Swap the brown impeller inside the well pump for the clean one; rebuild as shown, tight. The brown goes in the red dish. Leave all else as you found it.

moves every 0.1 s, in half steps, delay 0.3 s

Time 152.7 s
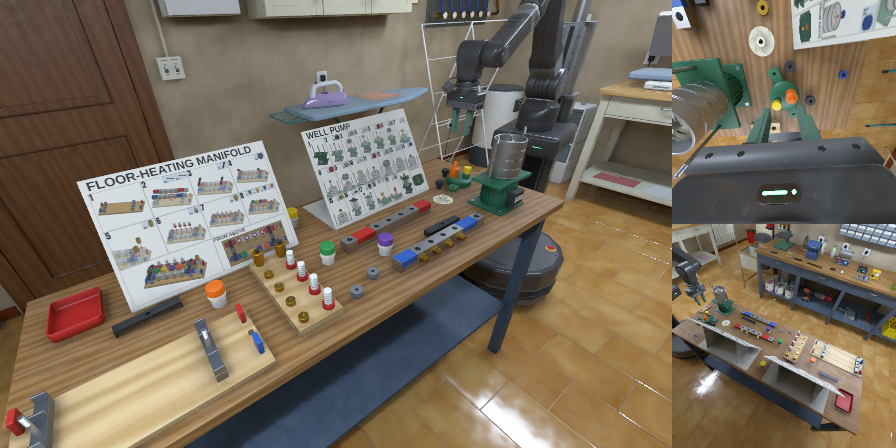C532 R601577516500600500443500582037e666468558

R561464421
R559474423
R553486430
R542504445
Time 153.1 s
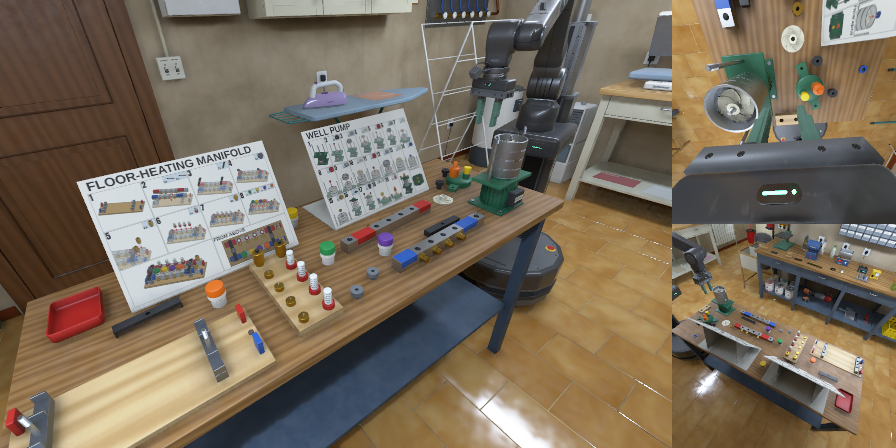C532 R612568501500600500443500582037e675466555

R529520464
R515536484
R505546496
R499544503
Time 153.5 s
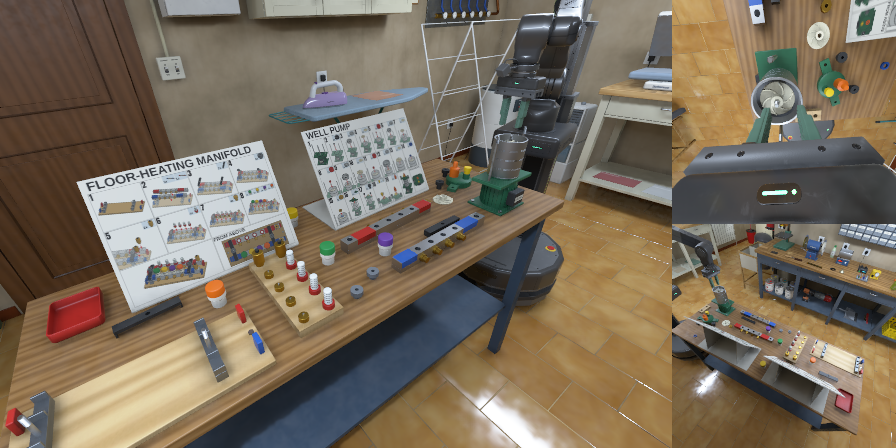C532 R624566485500600501443499582037e680468548

R499534503498502501500
R501520504
R501508502500500500500
hold
